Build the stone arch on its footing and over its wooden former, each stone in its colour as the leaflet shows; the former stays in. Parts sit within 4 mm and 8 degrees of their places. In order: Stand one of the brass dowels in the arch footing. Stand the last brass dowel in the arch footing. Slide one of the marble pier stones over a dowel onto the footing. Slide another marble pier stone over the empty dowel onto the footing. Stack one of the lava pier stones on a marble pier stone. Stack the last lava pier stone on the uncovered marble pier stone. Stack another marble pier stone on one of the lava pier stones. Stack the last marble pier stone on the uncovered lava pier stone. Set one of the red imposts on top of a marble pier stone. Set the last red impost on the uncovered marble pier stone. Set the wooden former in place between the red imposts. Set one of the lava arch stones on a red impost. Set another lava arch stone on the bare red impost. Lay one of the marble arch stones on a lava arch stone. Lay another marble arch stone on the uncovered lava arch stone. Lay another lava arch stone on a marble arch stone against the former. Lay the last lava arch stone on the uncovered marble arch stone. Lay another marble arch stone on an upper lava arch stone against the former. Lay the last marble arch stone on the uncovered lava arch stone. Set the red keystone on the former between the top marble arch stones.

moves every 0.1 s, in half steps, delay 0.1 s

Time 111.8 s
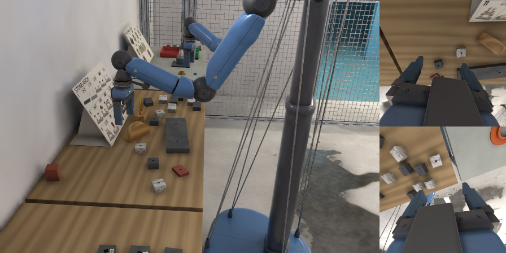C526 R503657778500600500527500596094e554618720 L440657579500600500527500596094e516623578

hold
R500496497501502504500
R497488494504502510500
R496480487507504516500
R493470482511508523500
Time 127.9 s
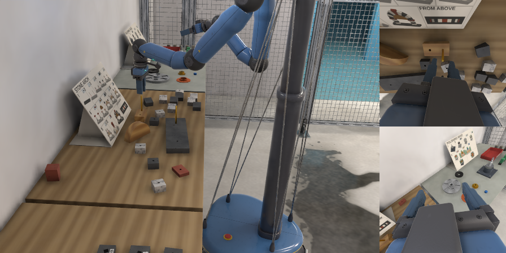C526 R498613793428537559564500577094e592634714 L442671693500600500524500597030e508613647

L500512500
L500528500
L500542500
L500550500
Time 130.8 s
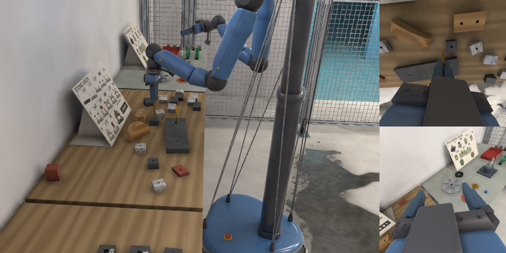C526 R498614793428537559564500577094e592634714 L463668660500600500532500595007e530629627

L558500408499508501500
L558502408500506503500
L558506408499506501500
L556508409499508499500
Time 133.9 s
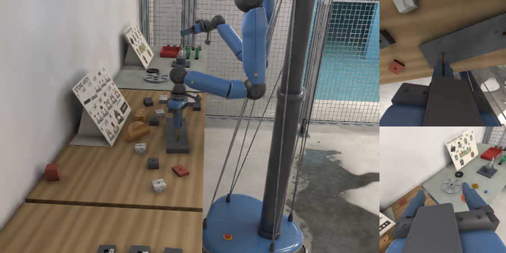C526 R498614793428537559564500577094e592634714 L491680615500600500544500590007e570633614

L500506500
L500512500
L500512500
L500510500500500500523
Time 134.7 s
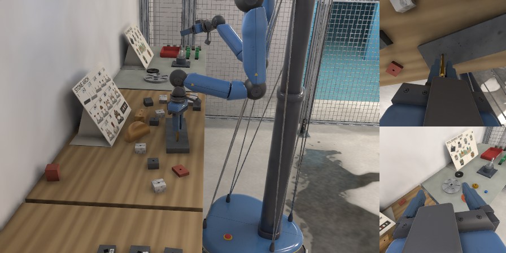C526 R498614793428537559564500577094e592634714 L491684615500600500544500590025e570633614

hold
hold
hold
hold
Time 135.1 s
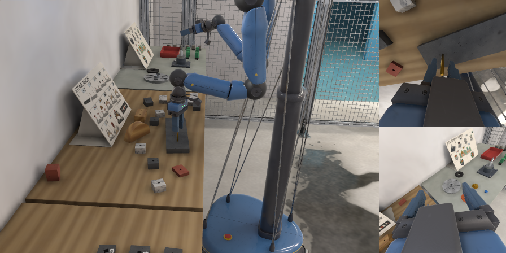C526 R498613793428537559564500577094e592634714 L491684615500600500544500590030e570633614

L501482499
L500462497
L497442486500504500500
L494432466500508500532
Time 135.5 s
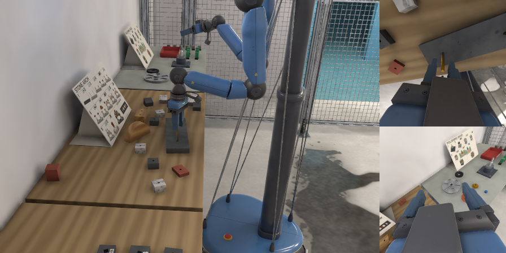C526 R498613793428537559564500577094e592634714 L491680614500600500544500590030e570633614

L488448438500516500500
L483476412500522500500
L483502401499526499500
L483522398499526499500
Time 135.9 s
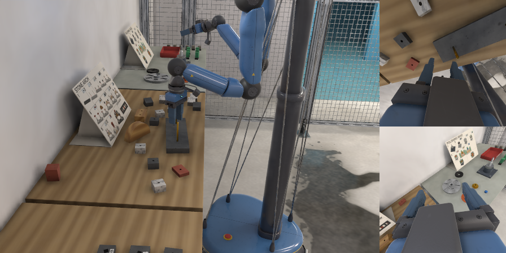C526 R498614793428537559564500577094e592634714 L489669602500600500554500584050e564633616

L483532398499526499500
L483534398499526499500
L481536400497526500500
L483536401499524501500
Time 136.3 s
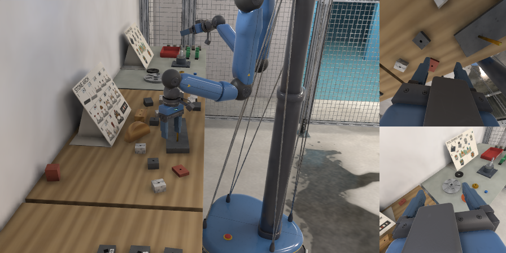C526 R498614793428537559564500577094e592634714 L485675579501600500570499572062e554634614

L483536401500524500500
L483536401499526499500
L481536400497526500500
L483534401499526501500
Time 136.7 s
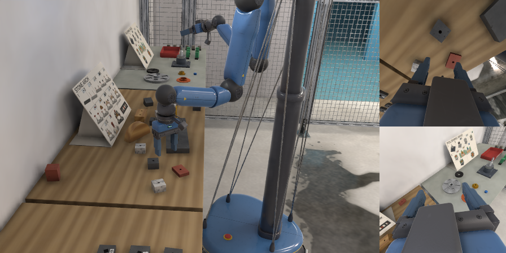C526 R498614793428537559564500577094e592634714 L481682558501600501582499557062e544633605

L483532407499524501500
L484530417497520500500
L488522435497516500500
L493516456500512500500
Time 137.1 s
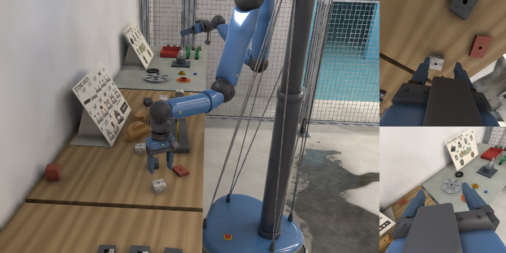C526 R498613793428537559564500577094e592634714 L477690537500600500591499542062e534629593

L497508480500506500500
L499502496
hold
hold
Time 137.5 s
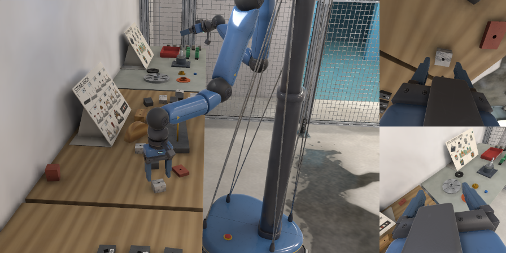C526 R498613793428537559564500577094e592634714 L476692531500600500593499537062e531627589

hold
hold
hold
L500518500
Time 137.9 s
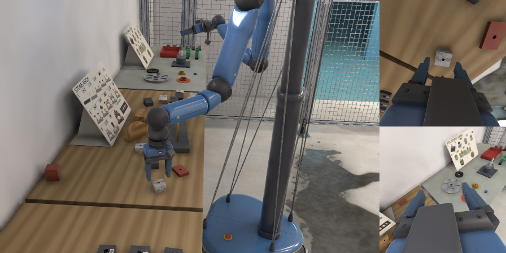C526 R498613793428537559564500577094e592634714 L476692532500600500593500537062e531627589

L501536501
L501542501499502501500
L500538500
L501524501
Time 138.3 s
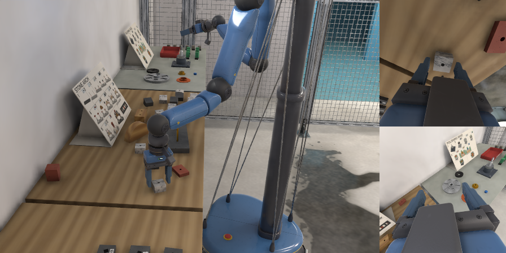C526 R498614793428537559564500577094e592634714 L476699532500600500593500536062e531627589

L500506500
hold
L500498500500500500473
hold
L500500500
hold
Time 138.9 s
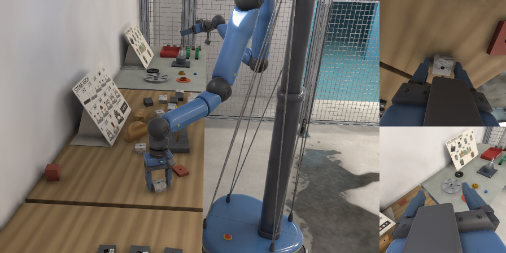C526 R498613793428537559564500577094e592634714 L476701532500600500593500536062e531627588

hold
hold
hold
hold
L500482500
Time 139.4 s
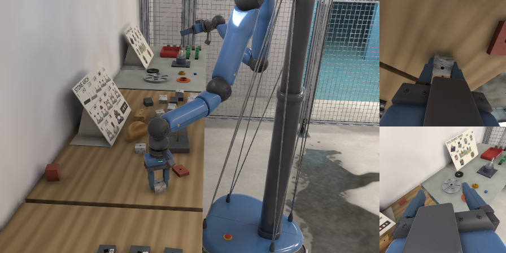C526 R498613793428537559564500577094e592634714 L476701532500600500593500536043e531626588

L501464504
L504448524500502500500
L507438547500504500500
L512440571500508500500
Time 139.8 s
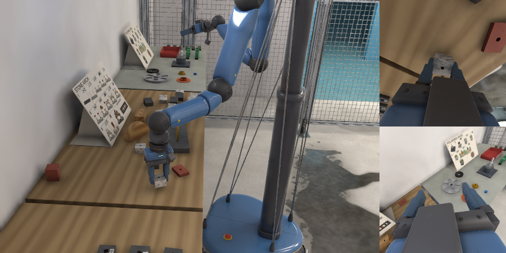C526 R498613793428537559564500577094e592634714 L476694534500600499593500536043e533628591

L514448588501508501500
L516456595501508501500
L516460598501510499500
L516464598501510499500
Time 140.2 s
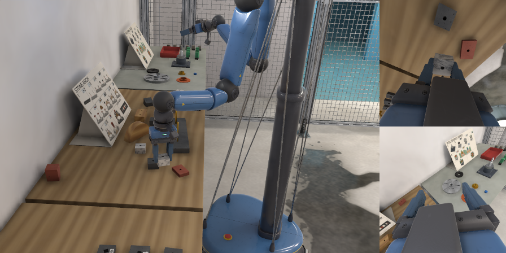C526 R498614793428537559564500577094e592634714 L479683552499600499595502530043e541632603

L516468598503510500500
L516470600501510501500
L517472602501510501500
L517474602503510500500
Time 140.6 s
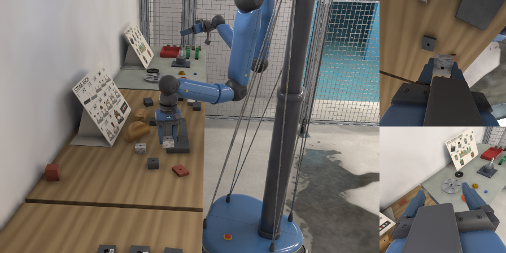C526 R498613793429537559564500577094e592634714 L483675573499600499597502523043e551634612

L516478603503510500500
L516482603501510501500
L517484602501510501500
L516486595503510500500
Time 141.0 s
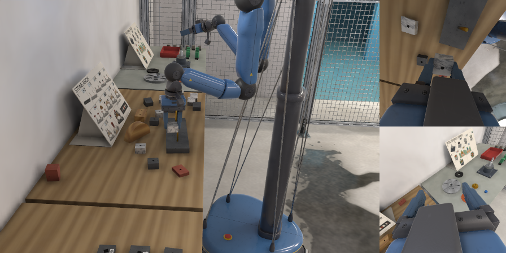C526 R498614793428537559564500577094e592634714 L486670596498600499599502515043e562634616

L513490586501508499500
L512494573500506500500
L510496558501506501500
L507496544503504500500
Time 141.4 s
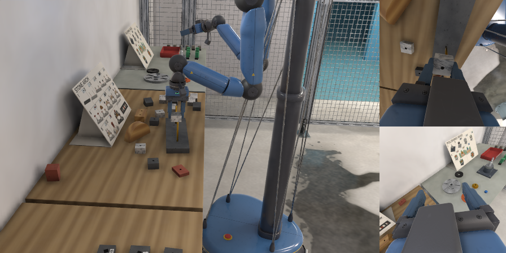C526 R498614793428537559564500577094e592634714 L489668614498600499600502509043e567633614

L506496531
L501498516500502500500
L500500506
hold
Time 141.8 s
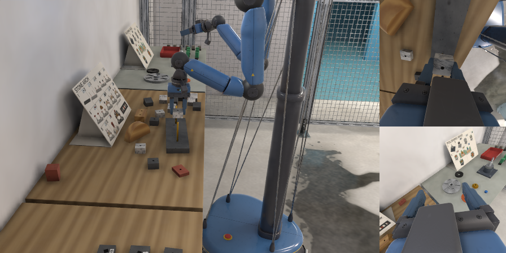C526 R498614793428537559564500577094e592634714 L491667621498600500600502507043e567633613

hold
hold
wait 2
L501502490
L501504482501500499500
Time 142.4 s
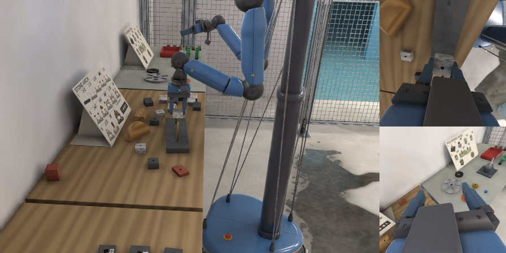C526 R498614793428537559564500577094e592634714 L490667621498600500600502506043e567633613

L501504479
L501504479500500497500
L503506480
L501506482499500499500
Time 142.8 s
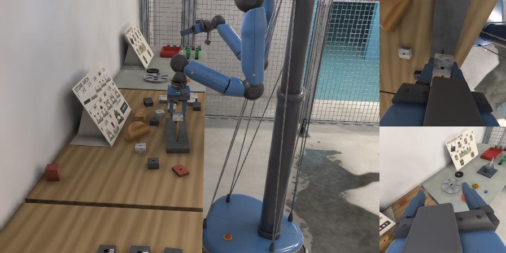C526 R498613793428537559564500577094e592634714 L491669617499600501600501506043e568633614

L500508489
L500512497
L500514500
L500514500
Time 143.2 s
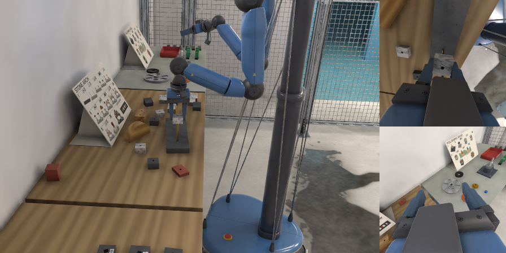C526 R498614793428537559564500577094e592634714 L491671615500600500600500506043e568633614

hold
hold
hold
L500518500
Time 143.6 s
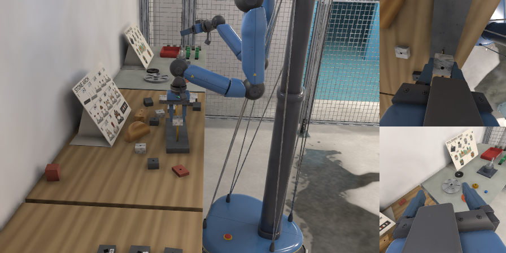C526 R498613793428537559564500577094e592634714 L491673615500600500600500506043e569633614

L500536500
L503550500
L503560500
L500564500
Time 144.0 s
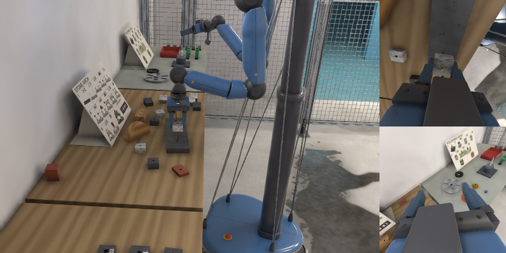C526 R498614793428537559564500577094e592634714 L491682615500600500600500506043e570633614

L500558500
L500544500
L500530500500500500519
L500514500
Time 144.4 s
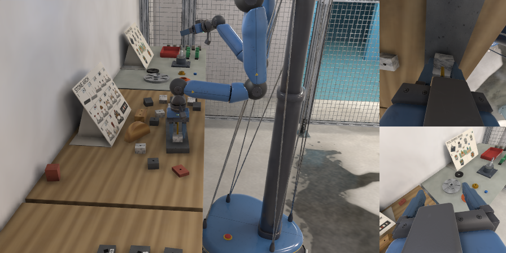C526 R498613793428537559564500577094e592634714 L491694615500600500600500506043e571633614

hold
hold
hold
L500500500
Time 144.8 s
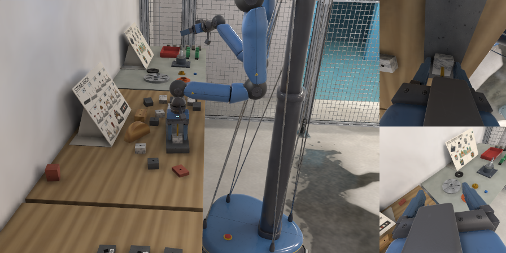C526 R498614793428537559564500577094e592634714 L491695615500600500600500506062e571633614

hold
hold
L501484501
L501468507
L504464533500498500500
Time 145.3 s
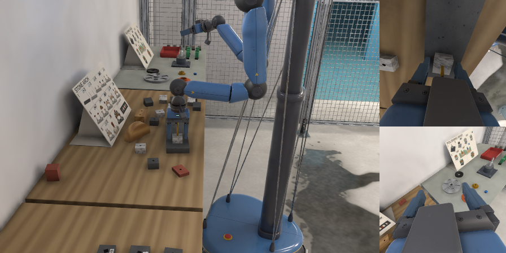C526 R498614793428537559564500577094e592634714 L491692615500600500600500507062e571633614

L504466561501494499500
L505478583501494499500
L503490596500492500500
L499496600500492500500
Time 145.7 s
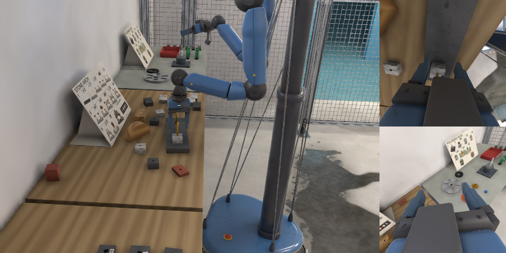C526 R498613793428537559564500577094e592634714 L492687629500600500599500510062e570633611

L493498600501492499500
L485500600503490500500
L478502602503490500500
L472504599501492499500
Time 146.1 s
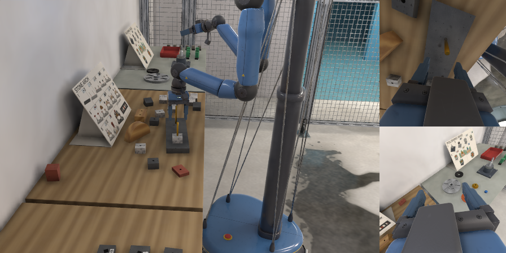C526 R498613793428537559564500577094e592634714 L490686651500600500599500517062e561634611

L465506598501492499500
L459508595503490500500
L455508591501490501500
L449510588500492500500
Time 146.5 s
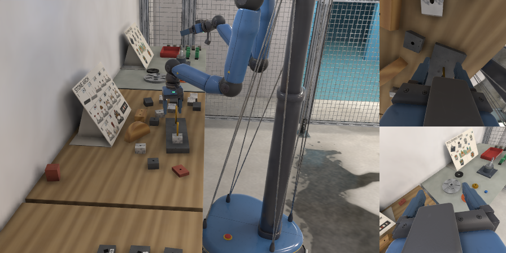C526 R498614793428537559564500577094e592634714 L482688672500600500597500524062e546633621

L447510585501492499500
L449510577503492500500
L452510568501494501500
L463508551501496501500
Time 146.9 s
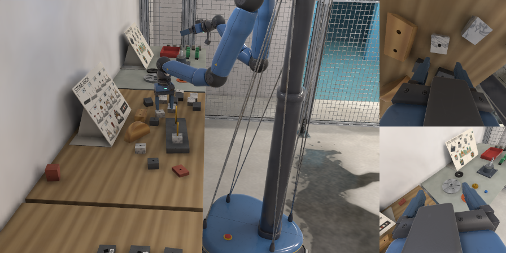C526 R498614793428537559564500577094e592634714 L471691690501600500595499530062e531628636

L475504531501496501500
L487502516
hold
hold
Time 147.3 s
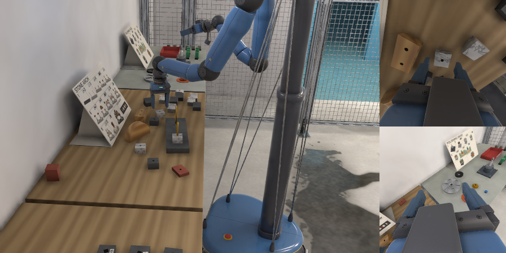C526 R498614793428537559564500577094e592634714 L466692697500600500595500532062e524623643

hold
hold
L499518499
L500536497
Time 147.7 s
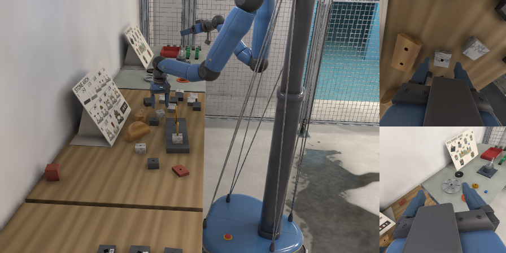C526 R498613793428537559564500577094e592634714 L466692697500600500595500532062e524623643

L500542497
L499538499500500500500
L500522500
hold
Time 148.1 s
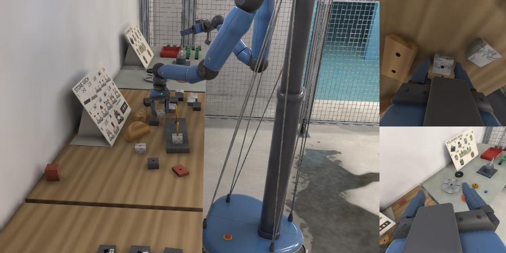C526 R498614793428537559564500577094e592634714 L466701696500600500595500532062e523623644

hold
L501500499500500500473
hold
hold
hold
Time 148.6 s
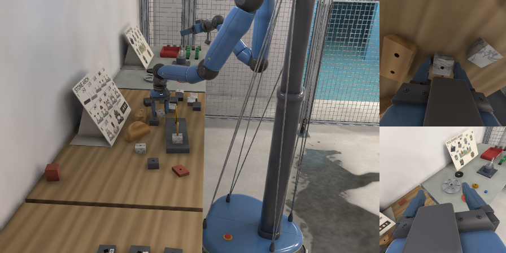C526 R498613793428537559564500577094e592634714 L466701696500600500595500532051e523622644

L500500500
hold
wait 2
L500484500
L501466499
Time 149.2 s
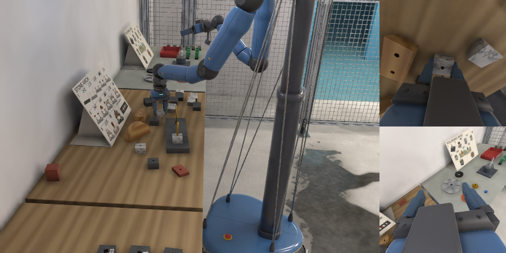C526 R498614793428537559564500577094e592634714 L466701696500600500595500532043e523622644

L510448487500504500500
L521436470500508500500
L535434453500512500500
L544438442500514500500
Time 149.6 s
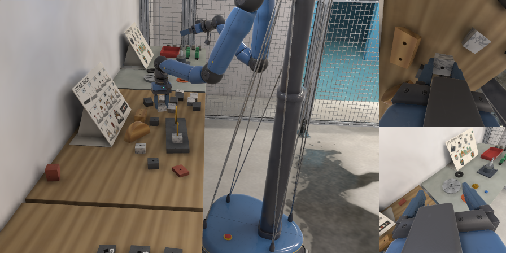C526 R498614793428537559564500577094e592634714 L469689692500600501596500528043e527626639

L548442435500516500500
L548444435499516501500
L545448440499516501500
L541454448500514500500
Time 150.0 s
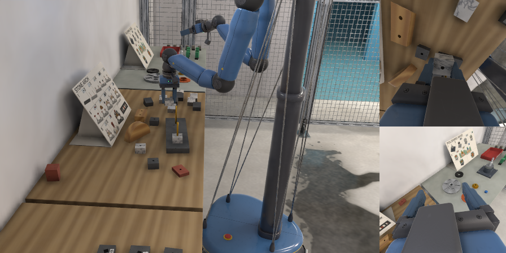C526 R498613793428537559564500577094e592634714 L479676678498600501599501516043e539631628

L532462456500510500500
L527470465500508500500
L520478474500508500500
L514484480500506500500
